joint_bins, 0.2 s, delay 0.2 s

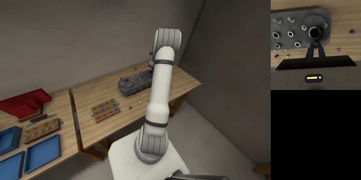R joints 35 39 86 0 56 -39, 553 -347 155, -1 1 -100, 7 -100 -1, 15. Torso joints 557. Base. Head -26 49. Camera -6 116 725, 59 -28 -76, -44 -90 0

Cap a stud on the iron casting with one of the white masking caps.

128 128 128 128 128 128 10 128 128 128 128 128 128
